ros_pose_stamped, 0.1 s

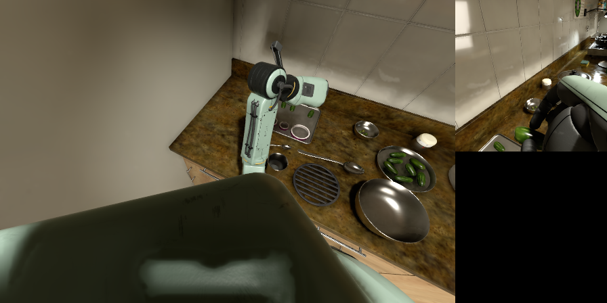R 420 481 1116, 36 55 -75, 89 -45 10, 9, tips 23 36 129, 24 74 131, 8 54 75, -13 52 67. Base. Head 76 58. Camera 47 67 1526, 13 51 -85, 97 -24 0
pose: {position: {x: 0.4203, y: 0.4812, z: 1.1160}, orientation: {x: -0.787, y: -0.506, z: -0.323, w: 0.144}}
gripper: {position: 0.0088}
thumb: {thumb_x: 0.0227, thumb_y: 0.0364, thumb_z: 0.1293}
index: {index_x: 0.0241, index_y: 0.0742, index_z: 0.1311}
middle: {middle_x: 0.0083, middle_y: 0.0544, middle_z: 0.0750}
ring: {ring_x: -0.0134, ring_y: 0.0520, ring_z: 0.0667}
base: {forward: 0.0000, left: 0.0000, turn_left: 0.000}
head: {pan: 1.328, tilt: 1.011}

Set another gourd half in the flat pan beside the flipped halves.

pose: {position: {x: 0.4201, y: 0.4803, z: 1.1165}, orientation: {x: -0.786, y: -0.506, z: -0.323, w: 0.144}}
gripper: {position: 0.0000}
thumb: {thumb_x: 0.0229, thumb_y: 0.0416, thumb_z: 0.1272}
index: {index_x: 0.0249, index_y: 0.0691, index_z: 0.1289}
middle: {middle_x: 0.0082, middle_y: 0.0544, middle_z: 0.0749}
ring: {ring_x: -0.0135, ring_y: 0.0521, ring_z: 0.0666}
base: {forward: -0.0088, left: 0.0003, turn_left: -0.082}
